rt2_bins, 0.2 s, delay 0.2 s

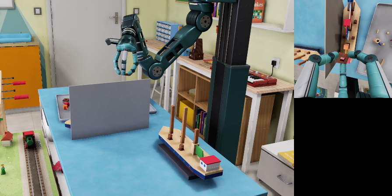R 492 205 260, 14 23 -96, -22 -94 -26, 30, tips 0 -22 152, 21 12 152, -21 12 152. Base. Camera 690 1544 624, -21 -92 -34, -98 21 3

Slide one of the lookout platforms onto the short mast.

0 118 163 137 124 132 131 228 128 128 128 127 128 128 129 129 128 128 128 128
